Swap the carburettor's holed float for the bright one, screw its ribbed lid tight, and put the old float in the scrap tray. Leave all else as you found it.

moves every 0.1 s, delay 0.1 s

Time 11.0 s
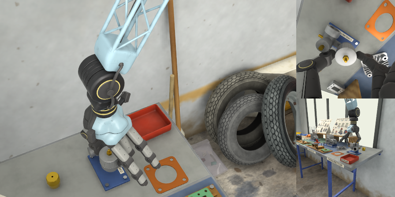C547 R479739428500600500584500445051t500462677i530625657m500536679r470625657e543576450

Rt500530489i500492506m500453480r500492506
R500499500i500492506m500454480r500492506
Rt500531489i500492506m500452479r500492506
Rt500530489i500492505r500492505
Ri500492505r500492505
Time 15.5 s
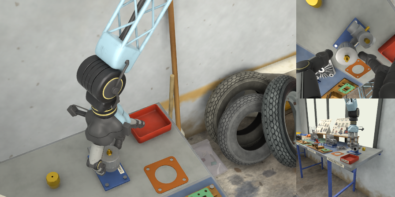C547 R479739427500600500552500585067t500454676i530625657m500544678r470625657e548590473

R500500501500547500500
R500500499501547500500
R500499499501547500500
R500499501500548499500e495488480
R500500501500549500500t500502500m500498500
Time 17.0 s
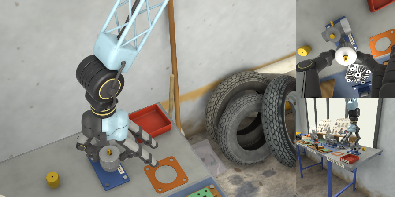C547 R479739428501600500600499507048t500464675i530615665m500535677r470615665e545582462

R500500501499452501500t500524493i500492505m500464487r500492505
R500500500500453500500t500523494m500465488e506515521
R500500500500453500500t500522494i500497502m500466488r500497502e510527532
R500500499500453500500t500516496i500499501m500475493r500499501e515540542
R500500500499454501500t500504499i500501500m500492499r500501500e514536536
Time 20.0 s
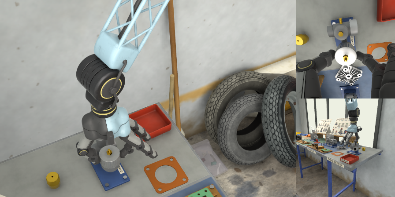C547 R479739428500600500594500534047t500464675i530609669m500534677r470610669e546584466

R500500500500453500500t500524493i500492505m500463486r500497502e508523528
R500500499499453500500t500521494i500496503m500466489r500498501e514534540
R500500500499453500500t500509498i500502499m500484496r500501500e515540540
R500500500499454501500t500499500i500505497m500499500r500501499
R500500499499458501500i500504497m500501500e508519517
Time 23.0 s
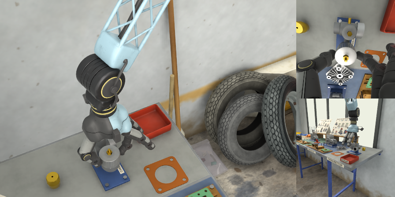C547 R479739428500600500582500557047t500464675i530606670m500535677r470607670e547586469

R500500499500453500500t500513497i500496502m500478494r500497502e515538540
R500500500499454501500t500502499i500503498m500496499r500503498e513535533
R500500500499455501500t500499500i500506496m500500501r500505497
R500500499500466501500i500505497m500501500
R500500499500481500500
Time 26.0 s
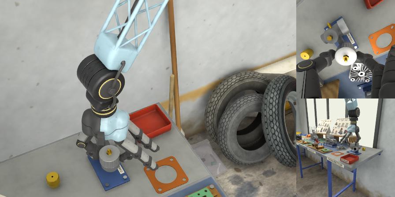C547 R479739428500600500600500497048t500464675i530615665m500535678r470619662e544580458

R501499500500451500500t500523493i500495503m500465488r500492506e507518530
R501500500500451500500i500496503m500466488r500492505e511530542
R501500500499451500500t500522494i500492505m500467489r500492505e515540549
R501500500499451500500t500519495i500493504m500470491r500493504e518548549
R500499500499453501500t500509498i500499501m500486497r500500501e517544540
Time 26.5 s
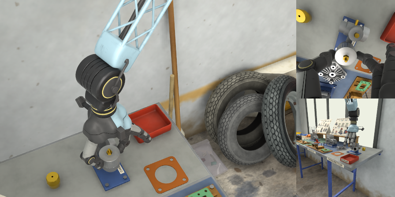C547 R479739428501600500567500574048t500464675i530606671m500535678r470607670e549592475

R500499500500455501500t500499500i500506496m500499500r500505497
R500499500500459501500m500501500e505513510
R500500499500471500500i500504497
R500500499499489500500t500500499i500505497
R500501500500514500500t500498500i500505497m500501500
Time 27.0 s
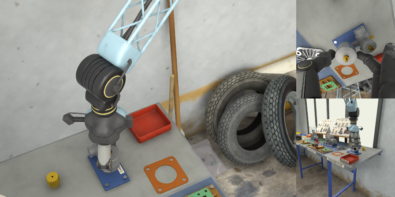C547 R479739428500600500508500600053t500462676i530607671m500538678r470611668e554604486

R500500500500534500500t500494500i500505496m500505500r500503498
R501500500500545500500t500491500i500509493m500507500r500508494e481451458
R500499500500548500500t500493500i500510492m500505500r500510492e477436442
R497496501501551500500t500496500i500509493r500509493
R497495501501552500500i500506495r500507495
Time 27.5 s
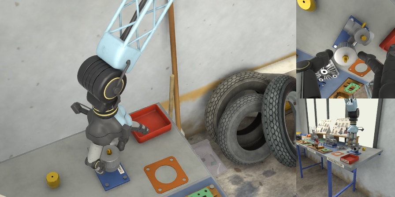C547 R480739428500600500564500577066t500454675i530615665m500543678r470619662e549593476

R501501503500548499500i500505496
R499499502500547500500i500505496e495487481
R500499498500548500500i500505496r500501499
R500499498501549500500t500502500i500506494m500498500r500502498
R500500502500550500500t500505500m500494500
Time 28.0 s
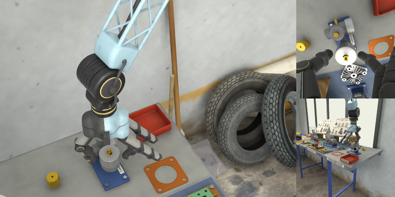C547 R479739427500600500600500502066t500454676i530620661m500543678r470623659e546583464

R499500501500549500500t500509500i500504496m500491500
R501500500500536499500t500507500m500499500
R500499499500518500500t500507499i500504497m500490498r500501499
R500500501500490500500t500517496i500501499m500474492r500498501
R500500500500466500500t500527492i500497503m500458484r500495504
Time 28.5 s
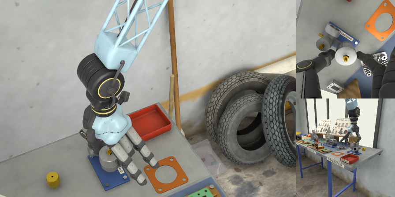C547 R479739428500600499584500446051t500462675i530621660m500536678r470622660e544579457

R500500500500452500500t500530490i500492506m500455481r500493506
R500499500500449500500i500492506m500456482r500494504
R500499500500450500500t500527492i500492506m500459484r500495503
R500499500500452500500t500525492i500492505m500461485r500496503
R500499500500453500500t500523493i500492505m500463487r500492505
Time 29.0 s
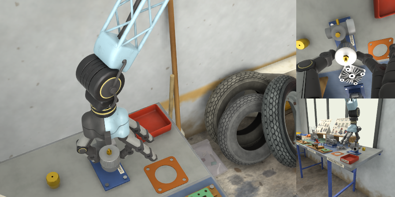C547 R479739428500600500597500524047t500464675i530612667m500534677r470610668e546584466

R501500500499452500500t500522494i500492505m500464488r500493504e508520527
R501500499499450500500t500521494i500492505m500465488r500497502e514533540
R501500499499450501500t500513497i500496502m500478494e517544545
R500500500499453501500t500502499i500503498m500496499r500503498e515536534
R500500499500456501500t500499500i500506496m500501500
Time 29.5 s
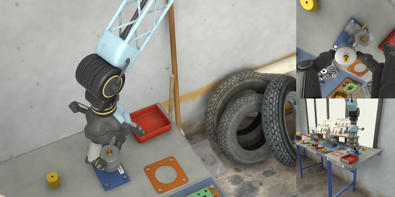C547 R480739428500600500545500589048t500464675i530601674m500535678r470606672e551597481

R500500499500466500500i500505497
R500500499500480500500
R500501500499504500500t500499500m500499500e497491494
R501501500500528500500t500496500m500502500e489469475
R500500500500544500500t500491500i500508495m500507500r500508495e483453457
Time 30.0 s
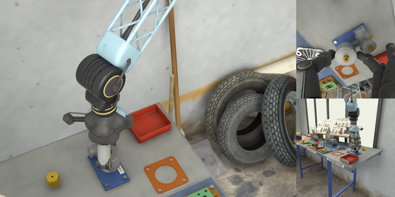C547 R480739428500600499516500599052t500462675i530607670m500538678r470607670e553601484

R500499500500549500500t500490500i500513491m500507500r500513491e485457456
R499497501500549500500t500493500i500513490m500505500r500512491
R500499501500548499500t500498500i500510492r500507494
R499499500501548499500i500506495r500505496
R500500500501548500500i500504497r500505496e495487480
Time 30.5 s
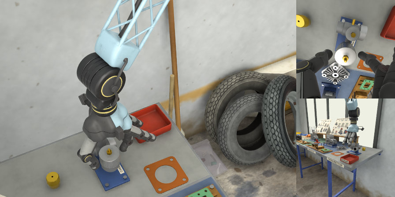C547 R479739428500600499584500554067t500453675i530622659m500544678r470618663e547585468

R500499500501549500500
R500499501500549500500t500501500i500501499m500499500r500504496
R500500500500550500500t500505500m500495500e495490477
R500500500500550500500t500508500m500492500
R499499499500539500500t500511500m500489500
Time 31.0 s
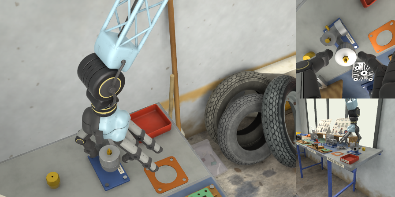C547 R479739428500600500596500471063t500456675i530623658m500542678r470624658e544579458

R500500500500522499500t500504500i500501499m500494499
R500500501500496500500t500513498i500498501m500480495r500495504
R501500500500470500500t500523494i500495504m500463487r500493506
R501500500500454500500t500529490i500493506m500455481r500492506e503508517
R500500501500450500500t500528491i500494505m500458483r500492506
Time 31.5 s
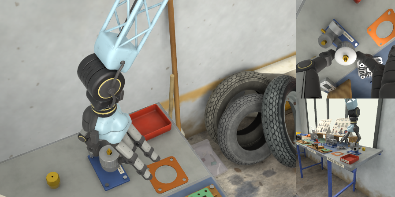C547 R479739428500600500595500469048t500463675i530616664m500534677r470619661e544578456

R500500501500450500500i500495503m500459484r500492506e505514525
R500499500500450500500t500526492i500495503m500461485r500492505
R500500500500451500500t500525492m500462486r500492505e508522533
R500500500499451500500t500524493i500501499m500464487r500492505e512533543
R500500499499451500500r500492505e516544549
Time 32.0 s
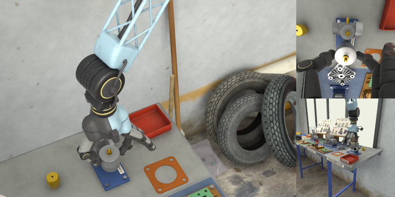C547 R480739428501600500585499553048t500463675i530604673m500534677r470607669e547585468

R500500500499452501500t500517496i500504498m500474493r500495502e519550548
R500500500499454501500t500505499i500502499m500492499r500502499e515538533
R500500499499455501500t500499500i500501499m500499500r500506497
R500500499500463501500m500500499e503509506
R499500499500477500500t500499500m500500499
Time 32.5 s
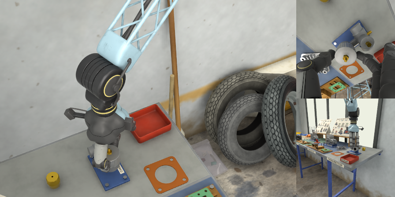C547 R480738428500600500520500598051t500462675i530604673m500536678r470606670e554604486

R500501499499491500500m500499500
Rt500496500i500503498m500502500r500502498
R501500499500500500500t500492500i500509494m500507500r500507495
Ri500514490m500508500r500512492
R500500500t500495500i500514489m500505500r500512492
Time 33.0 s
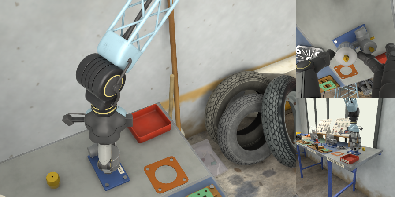C547 R480739428500600500506500600061t500457675i530609669m500541678r470612667e554605487

R500500501500502500500i500512491r500509493
R500500500500516500500i500508494r500505496e494482488
R501500500500534500500i500505496m500499500r500503497e487461472
R499499500500545500500e482450457
R500499501500547500500e484455455
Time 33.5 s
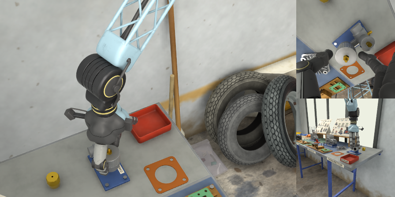C547 R480739428500600500536500593067t500454675i530624658m500544678r470623658e551598482

R499498501500547500500
R500499501501548499500
R500500501501549499500e495489481
R499500500500549500500
R500500499500548500500
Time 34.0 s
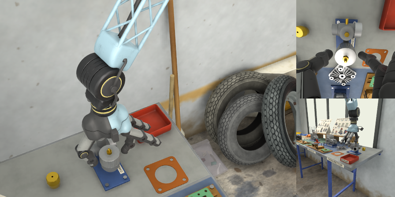C547 R479739428500600500593500536067t500454675i530623658m500544678r470624657e546584466

R500499500500549500500t500502500m500498500e495489479
R500499500500550499500t500505500m500495500
R500500500500549499500t500509500m500491500
R500500500500536500500t500510500m500490500
R500499501501518500500t500506500i500500499m500491499r500499501
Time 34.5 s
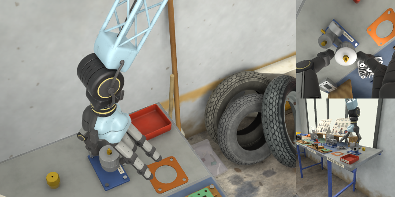C547 R479739428500600499588500453055t500459675i530623658m500538678r470624657e544579457

R500500500500490500500t500515496i500497502m500476493r500493506
R500500500500466500500t500525492i500494505m500461485e502506512
R500500501500452500500t500526491i500494505m500459483r500492506
R500499500500449500500t500527492i500495504m500459484r500492506e505513525
R500499500500450500500t500525492i500495503m500461485r500492506
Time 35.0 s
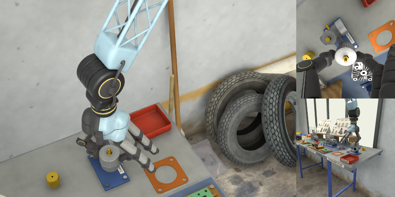C547 R479739428500600500599500490047t500464675i530614666m500534677r470616664e544580458

R500499500500452500500t500524493i500495503m500463486r500492505
R500499500500453500500t500523493m500464487r500492505
R500499500499453500500t500522494i500494504m500465488r500492505
R501499500499453500500i500493504r500492505e509519528
R501500500499453501500t500515496i500496502m500475493r500495502e513533539
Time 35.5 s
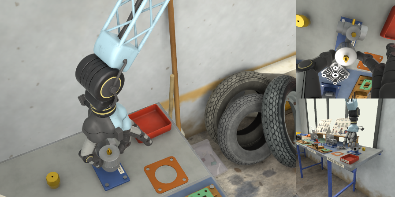C547 R479739428501600500574500567047t500464675i530606671m500535677r470604672e547587469

R501500500499454501500t500505499i500502498m500493499r500502499e516543543
R500500500499456501500t500500499i500506497m500501500r500506497e517546539
R500500500500463500500t500500499e512534525
R500500499500478500500t500500499i500502499m500501500
R500500499500499500500t500499500e497494497
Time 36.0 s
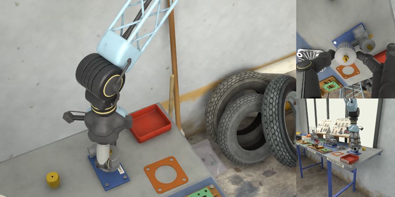C547 R479738428500600500510500599051t500462675i530609669m500537678r470607671e554605487

R501501499500523500500t500497500m500503500e490471480
R500500500500540500500t500492501m500507500r500506495e485455466
R499499500500547500500t500491501i500515489m500507500r500511492e484454459
R499498501500548500500t500494501i500514490r500513491
R500498501500547500500m500502500r500511491e493480478
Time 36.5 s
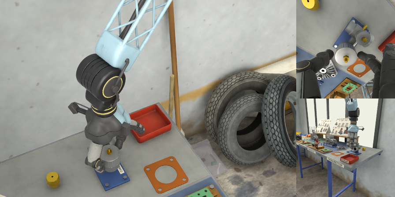C547 R479739428500600500557500582065t500455675i530610669m500543678r470614665e549592476

R500499501500547500500r500507494
R500500499500547500500i500505496r500505496
R500500499501548499500i500505496
R500500500500548499500i500505496r500501499
R499499501500549500500t500503500i500506495m500497500
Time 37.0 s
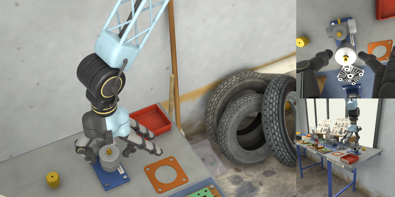C547 R479739428500600500599500513067t500454676i530620662m500544678r470625657e546584467

R500499500500550500500t500507500m500493500e495487478
R500499500501546499500t500510500m500490500
R500500499501530499500t500502500m500498500
R500500500500507500500t500510498i500499500m500485497r500497503
R501500501500479500500t500520494i500496503m500469490r500493506
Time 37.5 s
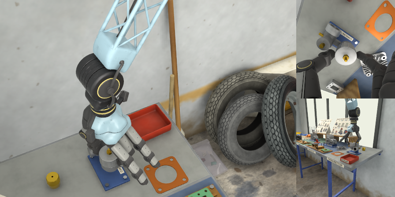C547 R479739428500600500584500446054t500460676i530623659m500538678r470624657e544579457

R501500501500459500500t500532490i500493505m500454481r500493506
R500500501500450500500i500494505r500492506e506514526
R500499501500450500500i500496503m500457482r500492506
R500499501499451500500t500527491i500497502m500459484r500492506
R500499501499452500500t500526492m500461485r500492505
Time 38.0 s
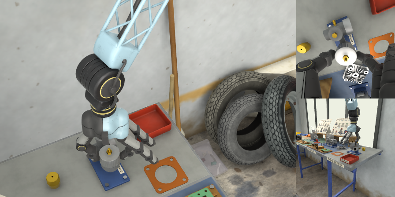C547 R479739428501600500599499514048t500464675i530611669m500535677r470613666e546584466

R500499500499452501500t500525493i500499501m500462486r500492505e507515523
R500500500500453501500t500524493m500463487r500492505e510526531
R500499500500454501500r500492505e511529532
R500499501500455500500t500523493m500464487
R499499501499455500500
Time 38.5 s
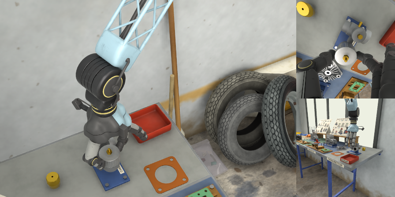C547 R480738428500600500557500582048t500463675i530608670m500535677r470601674e550594478

R500499500499456500500m500465488e507516515
R499498500499468501500e508516516
R499497500500483501500
R499496500500494501500
hold
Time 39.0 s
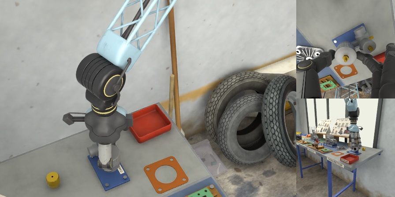C547 R480738428500600500506500600048t500463675i530608670m500535678r470599675e553601484

Rt500522494m500465488
Rm500466488
hold
R499497499t500514497m500479495
R499499499t500502500m500496500
R499500499t500499500m500501500
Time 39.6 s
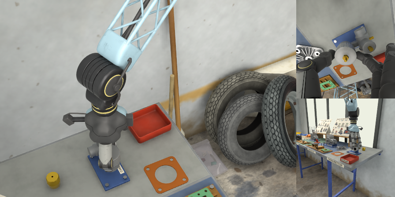C547 R480738428500600500506500600048t500463676i530608670m500535678r470599675e553601485

hold
R500501499500508500500t500499499m500500499e498496496
R500501500500525499500e491477480
R500500500500541499500t500496500m500503500e484459461
R499498500500548500500t500492500i500507495m500507500r500511493e485458459
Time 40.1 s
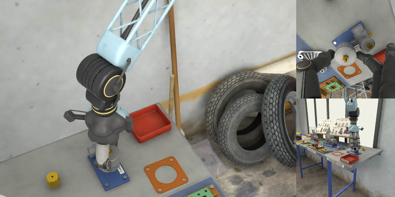C547 R480739428500600500527500596053t500461675i530608670m500537677r470599675e552598482

R500499500500548500500t500493500i500512491r500515491
R500499501500547500500t500496500i500512491r500515490
R500500501500547500500i500510492r500513490e495487482
R500499499501547500500r500506495
R500500499501548499500i500504496
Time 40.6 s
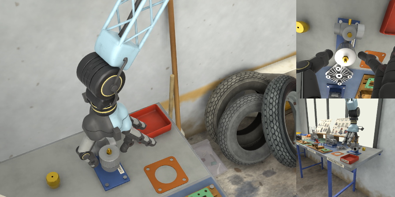C547 R479738428500600499589501545066t500454675i530621660m500543678r470614666e547585468

R500500500500548499500
R499500502500549500500t500503501i500502498m500497501r500509492
R500499500500550500500t500507501m500493501
R500499499501546500500t500510500m500490500
R500499500500530500500t500502500m500497500
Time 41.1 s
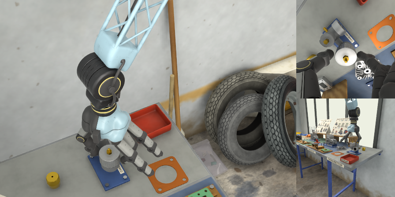C547 R479738428500600499592500461058t500458676i530625657m500539678r470620661e545579459

R500500500500507500500t500511498i500496504m500484496r500502498e499498494
R501500501500479500500t500520494i500493506m500468489r500499501
R500500500500459500500t500530490i500493506m500455481r500496504
R500500500500450500500t500527491i500492506m500459484r500494505
R500499500500450500500i500492506m500460485r500493505
